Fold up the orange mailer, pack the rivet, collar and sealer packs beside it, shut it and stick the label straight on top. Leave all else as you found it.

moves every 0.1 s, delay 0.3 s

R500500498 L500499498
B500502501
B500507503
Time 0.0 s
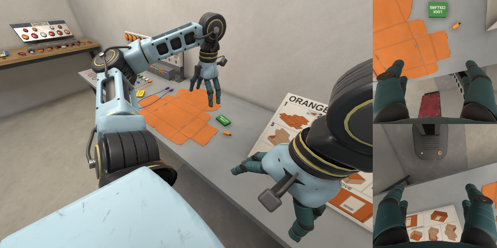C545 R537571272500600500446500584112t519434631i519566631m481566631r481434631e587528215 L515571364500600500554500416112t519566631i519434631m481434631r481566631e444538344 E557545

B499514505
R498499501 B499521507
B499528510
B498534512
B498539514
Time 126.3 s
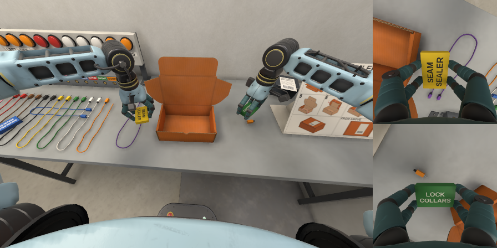C553 R560596340500600501434501425069t519459631i519544631m481543631r481458631e606545279 L458596336499600500402499479044t519530631i519470631m481470631r481530631e396532291 E504553

R481486473499462500500 L579502501500514499500
R487488475499469500500e503495496 L566514500500512499500
R491491480499476500500 L550529500500509499500
R494495487499485500500 L530543500
L514550500
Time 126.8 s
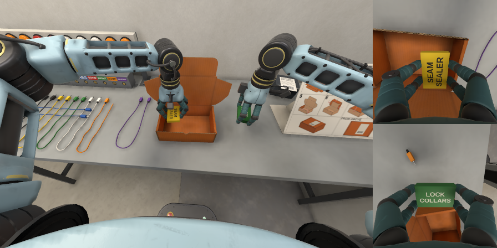C553 R551590330500600501483501401069t519459631i519544631m481543631r481458631e607544278 L489597337499600499400499499044t519530631i519470631m481470631r481530631e421532303 E504553

L504549500501501498500
R499499499 L500542500
L499533499
L499523499
L499514499
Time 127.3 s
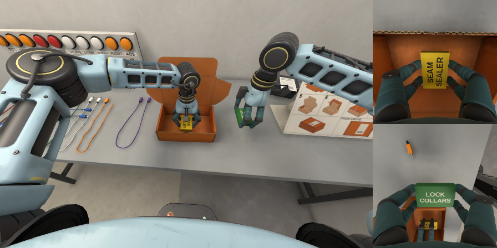C553 R550589327500600500497500400069t519459631i519544631m481543631r481458631e607543277 L497616337500600499400500504044t519530631i519470631m481470631r481530631e429541307 E504553

hold
hold
L499500499
hold
hold
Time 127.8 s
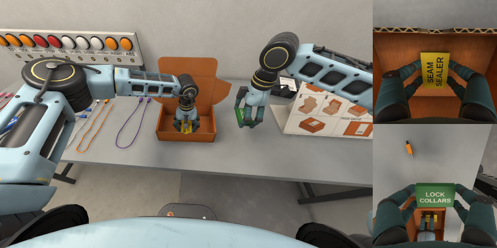C553 R550589327500600500496500400069t519459631i519544631m481543631r481458631e607543277 L497621337500600500400500504044t519530631i519470631m481470631r481530631e429544308 E504553

hold
hold
R498499499 L498500499
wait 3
L499499499
hold
hold
Lt500495500i500508499m500508499r500492499
R498499499 Lt500499500i500499500m500499500r500499500
Lt500502500i500498500m500498500r500502500
R497499499 L499497499t500504500i500496500m500496500r500504500e503496500
L499486498t500511500i500491500m500490500r500511500
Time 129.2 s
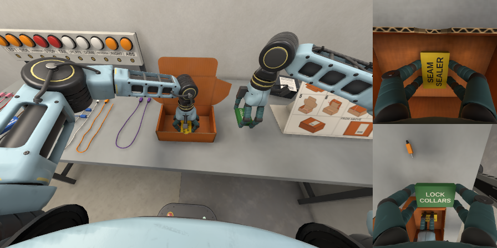C553 R549589327500600500496500400069t519459631i519544631m481543631r481458631e607543277 L496621337500600500400500504046t519531631i519469631m481469631r481531631e429544307 E504553

R496500499 L499470498t500522500i500479500m500478500r500522500
R487502503 L499451497t500525500i500473500m500474500r500527500
R475504507 L495439496500501500500t500519500i500479500
R457507513 L477443494500508500500r500511499
R442510517e458499535 L455456493500516500500i500496499
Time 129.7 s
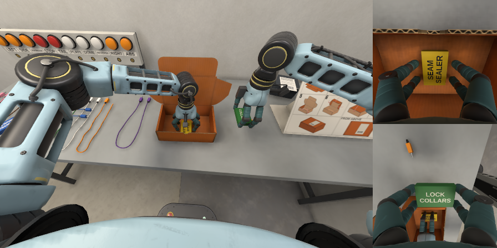C553 R548589327500600500496500400069t519459631i519544631m481543631r481458631e606543279 L496613337500600500400500504086t519552632i519450632m481449632r481551632e428539307 E504553

R431512520e447499538 L434473492500523500500
R427515521e441501536 L422485491499527501500
R437524518 L418493490499528501500
R452535513 L417496490499529501500
R472546507 L417498490500530501500
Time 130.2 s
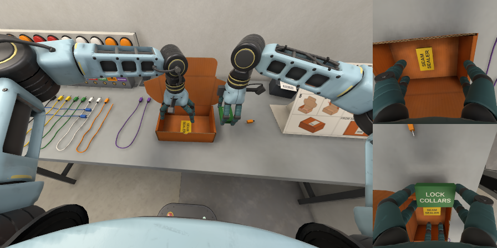C553 R526594335501600499496499400069t519459631i519544631m481543631r481458631e589543292 L479597335501600501403501525107t519562631i519439631m481439631r481561631e411532300 E504553

R486551503 L417500490500530501500
R496549500 L417502491500530501500
R499543499 L417504492499531501500e459518452
R501533499 L416506493499531502500e466518453
R501524499 L416507494500531502500e472517454
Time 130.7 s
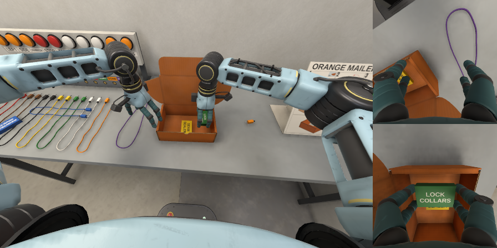C553 R514611338501600499496499400069t519459631i519544631m481543631r481458631e578551297 L445596332501600501422500562107t519562631i519439631m481439631r481561631e386538282 E504553

R501514499 L416507494500531502500
R501507499 L417508494500531501500
L416508494500531501500
L416508494500530501500
L416508494500530502500
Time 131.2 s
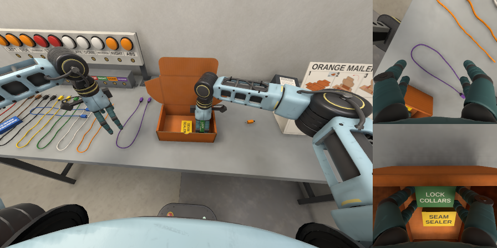C553 R514621338500600500496500400069t519459631i519544631m481543631r481458631e578556298 L415598330501600500451500587107t519562631i519439631m481439631r481561631e374546263 E504553

L416508494500530502500
L416508494500531502500
L416507494500531502500
L416507494500531502500
L416507494500531502500
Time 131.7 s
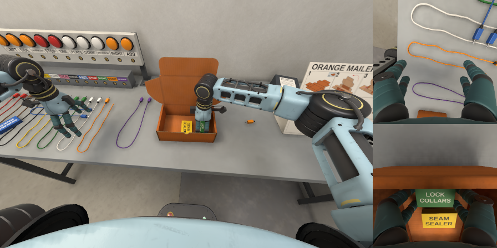C553 R514621339500600500496500400069t519459631i519544631m481543631r481458631e578556298 L381601329501600500492500600107t519562631i519439631m481439631r481561631e371551252 E504553

L420507494500529501500
L425506494501527501500
L439505495501523502500
L454503496501517502500
L472502497500511502500
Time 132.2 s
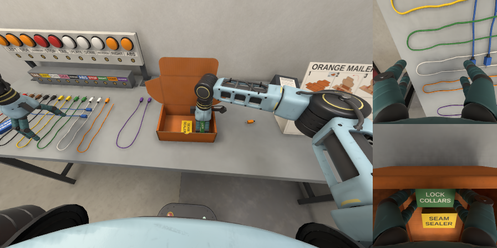C553 R514621339500600500496500400069t519459631i519544631m481543631r481458631e578556298 L345605327502600500537500593107t519562631i519439631m481439631r481561631e372550255 E504553

hold
L495500498500502502500
hold
L500499498
hold
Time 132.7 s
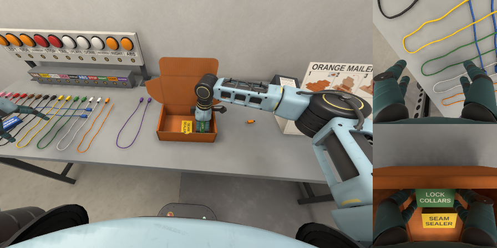C553 R514621339500600500496500400069t519459631i519544631m481543631r481458631e578556298 L333606326501600500551500586107t519562631i519439631m481439631r481561631e373549261 E504553

hold
hold
R503500499 L502499498
hold
hold
hold
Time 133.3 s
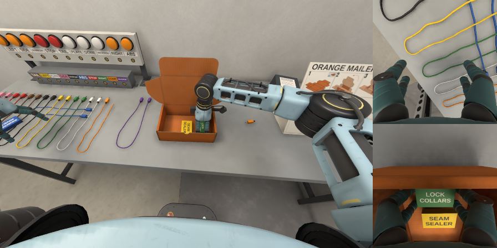C553 R514621339500600500496500400069t519459631i519544631m481543631r481458631e578556298 L333606326500600500551500586107t519562631i519439631m481439631r481561631e373550260 E504553

hold
Rt500505500i500491500m500491500r500508500
Rt500499500i500499500m500499500r500499500
Rt500498500i500502500m500502500r500498500
Rt500496500i500504500m500504500r500496500
Rt500491500i500508500m500508500r500492500
Ri500508500m500508500
Rt500495500i500503500m500504500r500496500
Rt500499500
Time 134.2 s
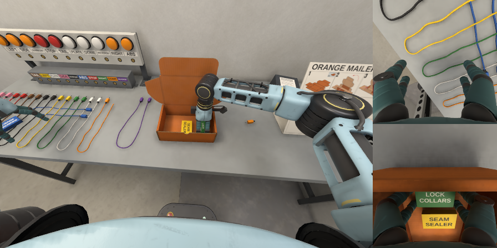C553 R514621339500600500496500400076t519455631i519547631m481546631r481454631e578556297 L333606326500600500551500586107t519562631i519439631m481439631r481561631e373550260 E504553

R501493499
R501481499
R501465499
R501450499
R507443494
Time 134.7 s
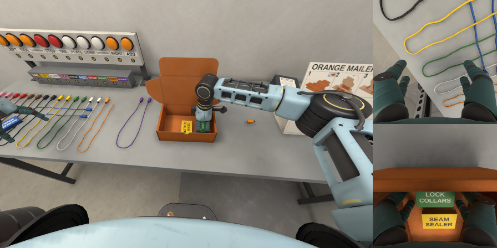C553 R514620339500600500496500400087t519448631i519551631m481552631r481449631e579555297 L333606326500600500551500586107t519562631i519439631m481439631r481561631e373550260 E504553

R518444486e518476492
R533454476e533478484
R546467466
R556478460
R560484457
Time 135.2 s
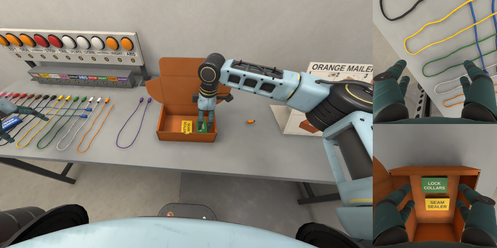C553 R519599335500600501496501400087t519448631i519551631m481552631r481449631e585546295 L333606326500600500551500586107t519562631i519439631m481439631r481561631e373550260 E504553

R559486457
R555488459 L501499499
R548490464
R538493472
R526495481
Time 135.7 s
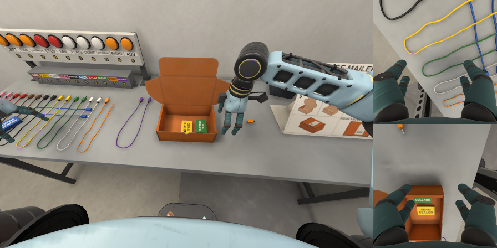C553 R539592321500600501496501400087t519448631i519551631m481552631r481449631e606545279 L333606326500600500551500586107t519562631i519439631m481439631r481561631e373550261 E504553

R515498489
hold
hold
hold
hold
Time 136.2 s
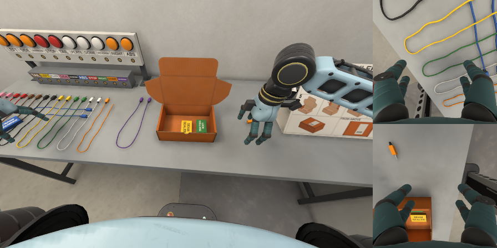C553 R551589313500600500496500400087t519448631i519551631m481552631r481449631e614545270 L333606326500600500551500586107t519562631i519439631m481439631r481561631e373550261 E504553

hold
B500501500
B502506500
B505517501
B509529502
B512539502
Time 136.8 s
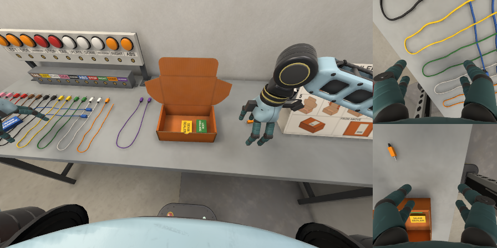C553 R551589312500600500496500400087t519448631i519551631m481552631r481449631e613546270 L332605326500600500551500586107t519562631i519439631m481439631r481561631e372550261 E504553

B514547502
B515553502
R500499498 B516555502
B516554502
B515550502
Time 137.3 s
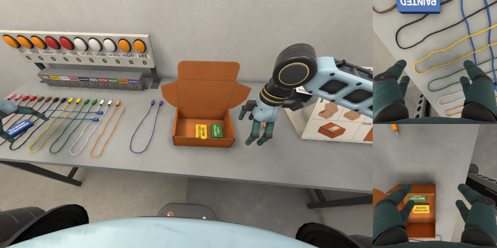C553 R551589312500600500496500400087t519448631i519551631m481552631r481449631e617546268 L333606326500600500551500586107t519562631i519439631m481439631r481561631e376550260 E504553

B513544502
B510536502
B507525501
B504513501
hold
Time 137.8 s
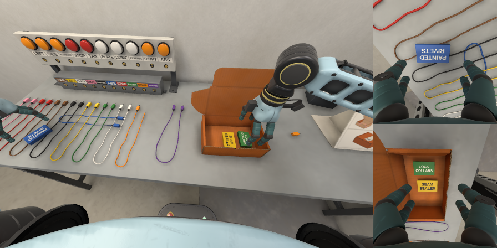C553 R552589312501600500496500400087t519448631i519551631m481552631r481449631e617545268 L333606326500600500551500586107t519562631i519439631m481439631r481561631e375550259 E504553

hold
hold
hold
hold
hold
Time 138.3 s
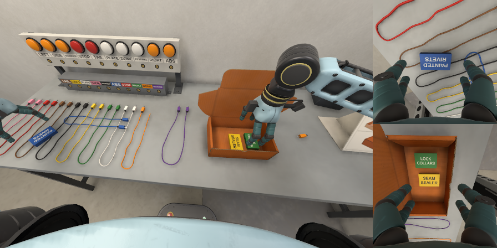C553 R551589312500600500496500400087t519448631i519551631m481552631r481449631e613546269 L333605326500600500551500586107t519562631i519439631m481439631r481561631e372550261 E504553

hold
hold
hold
hold
hold
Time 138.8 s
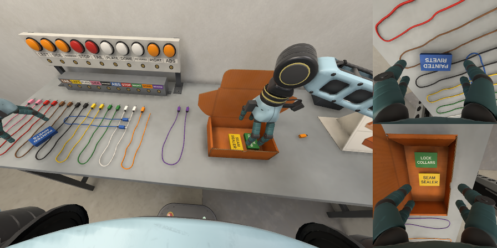C553 R551589312500600500496500400087t519448631i519551631m481552631r481449631e614545269 L333606326500600500551500586107t519562631i519439631m481439631r481561631e373550261 E504553

L503511499
L506522498
L506531498
L505533498
L503530499
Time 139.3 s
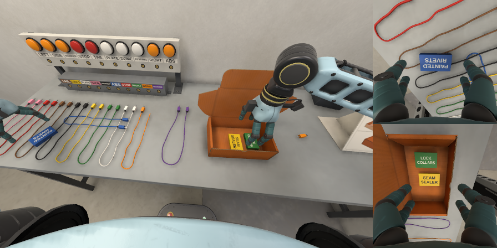C553 R551589312500600500496500400087t519448631i519551631m481552631r481449631e614545269 L333609326500600500551500586107t519562631i519439631m481439631r481561631e373550260 E504553

L502524499
L501515499
hold
hold
hold
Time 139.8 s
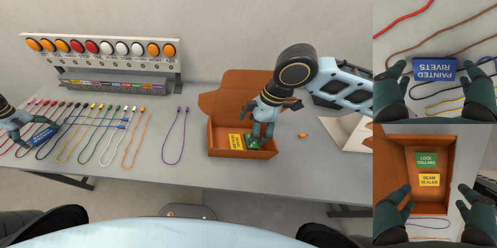C553 R551589312500600500496500400087t519448631i519551631m481552631r481449631e614545269 L334621326500600500551500586107t519562631i519439631m481439631r481561631e373552261 E504553

hold
hold
hold
L502498499
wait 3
Lt500495500i500507500m500506500r500494500
Lt500489500i500513500m500512500r500488500
Lt500489500i500512500m500511500r500488500
Lt500490500i500512500m500511500r500488500
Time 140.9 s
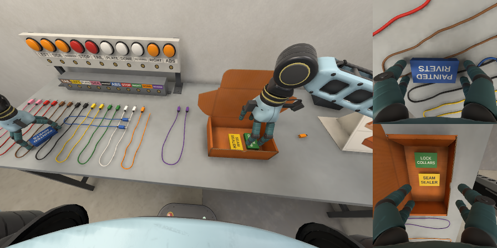C553 R551589312500600500496500400087t519448631i519551631m481552631r481449631e614545269 L335621326500600500551500586104t519561632i519440631m481440631r481560631e373552261 E504553

Lt500496500i500501500m500501500r500499500
Lt500498500i500507501m500506501r500493501
Lt500494501i500515501m500514501r500486501
Lt500490501i500521501m500519501r500481501
L501498500i500519501
L501493500
L501487499
